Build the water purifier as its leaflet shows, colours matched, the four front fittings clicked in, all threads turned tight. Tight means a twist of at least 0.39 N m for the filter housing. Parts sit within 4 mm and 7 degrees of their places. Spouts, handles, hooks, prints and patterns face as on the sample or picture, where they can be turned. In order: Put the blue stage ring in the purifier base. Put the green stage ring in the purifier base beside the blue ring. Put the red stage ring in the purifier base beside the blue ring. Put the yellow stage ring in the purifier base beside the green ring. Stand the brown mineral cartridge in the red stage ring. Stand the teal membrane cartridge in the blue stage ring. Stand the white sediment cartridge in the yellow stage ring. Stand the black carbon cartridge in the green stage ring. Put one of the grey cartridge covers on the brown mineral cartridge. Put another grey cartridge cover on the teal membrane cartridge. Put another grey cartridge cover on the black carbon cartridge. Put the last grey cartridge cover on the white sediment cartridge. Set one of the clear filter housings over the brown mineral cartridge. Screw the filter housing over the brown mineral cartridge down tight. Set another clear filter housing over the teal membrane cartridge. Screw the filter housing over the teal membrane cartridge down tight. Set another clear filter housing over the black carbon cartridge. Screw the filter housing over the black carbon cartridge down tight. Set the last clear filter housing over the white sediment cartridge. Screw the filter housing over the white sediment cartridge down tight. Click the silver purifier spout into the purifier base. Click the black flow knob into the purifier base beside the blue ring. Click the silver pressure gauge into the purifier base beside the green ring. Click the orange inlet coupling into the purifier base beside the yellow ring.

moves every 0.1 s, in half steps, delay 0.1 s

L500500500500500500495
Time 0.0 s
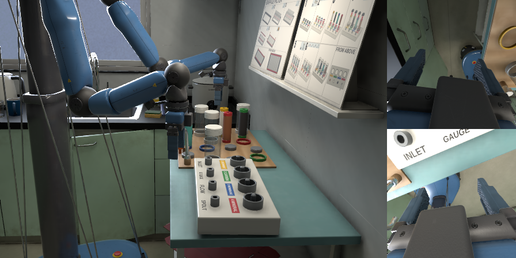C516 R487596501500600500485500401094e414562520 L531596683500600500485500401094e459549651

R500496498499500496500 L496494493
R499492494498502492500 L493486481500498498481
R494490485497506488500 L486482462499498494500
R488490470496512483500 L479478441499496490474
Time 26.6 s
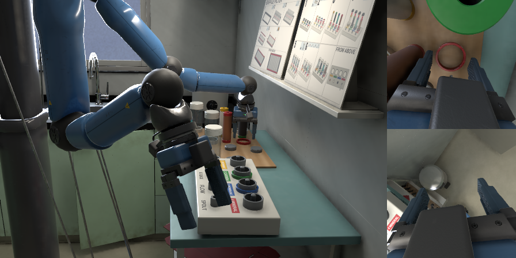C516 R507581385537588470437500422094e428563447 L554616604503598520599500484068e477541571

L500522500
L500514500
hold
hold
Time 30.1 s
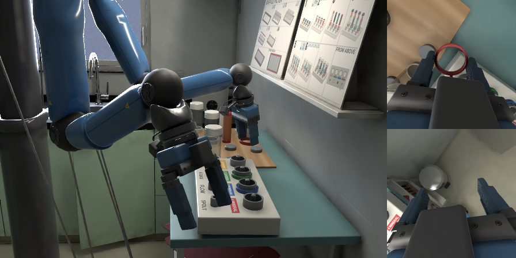C516 R507581385537588470437500422094e428563447 L547597533519598509541500409061e460553547

L489496402500536500500
L489494400498534500500
L489494400498534500500
L489494400500536500500
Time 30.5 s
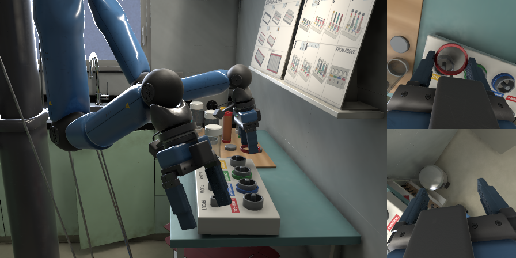C516 R507581385537588470437500422094e428563447 L545596511521598503515500401061e460552540

L489496402500536500500
L489496402500536500500
L487494402498536500500
L487494400498536500500
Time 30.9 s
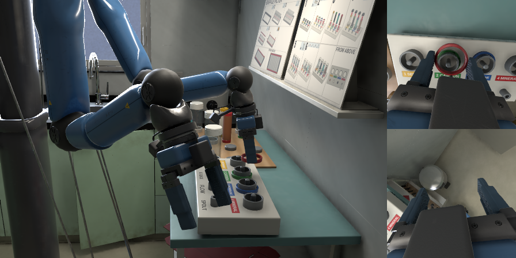C516 R507581385537588470437500422094e428563447 L543595489521598498487501401061e462549531

L487496402500536500500
L489494402500536500500
L489494402498534500500
L488498404498534500500
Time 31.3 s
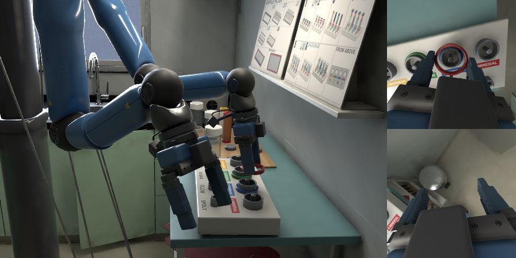C516 R507581385537588470437500422094e428563447 L540594466519598492460500408061e465543521

L488504412500532500500
L492516434500526500500
L495526458498520500500
L497528480498512500500
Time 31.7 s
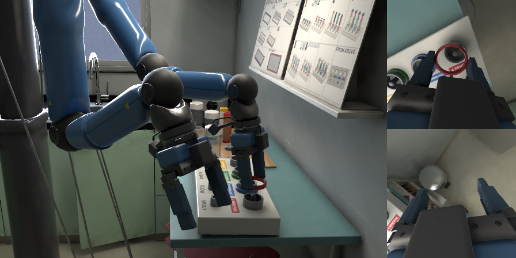C516 R507581385537588470437500422094e428563447 L538596449517598488441500419061e469534511

L498522494500506500500
L500512500
L500504502
hold
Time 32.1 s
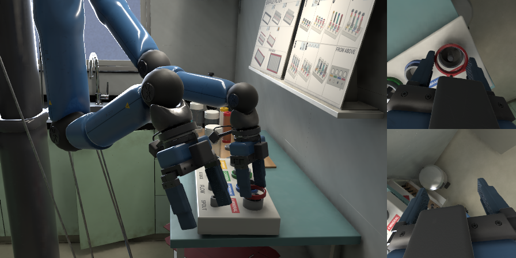C516 R507581385537588470437500422094e428563447 L538601448516598487437500422061e470532509

hold
hold
L500504500
L500510502
L500510502
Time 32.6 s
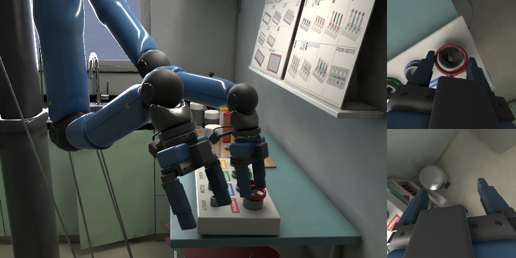C516 R507581385537588470437500422094e428563447 L538601448516598487437500422061e470532509

L500510500
L500510498
L500510500
L500508500
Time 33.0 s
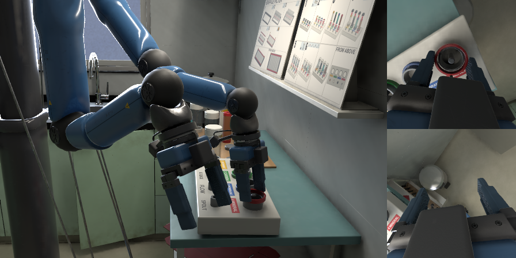C516 R507581385537588470437500422094e428563447 L538604448516598487438500422061e471531509

L500508500
L500510500
L500508500
L500508500
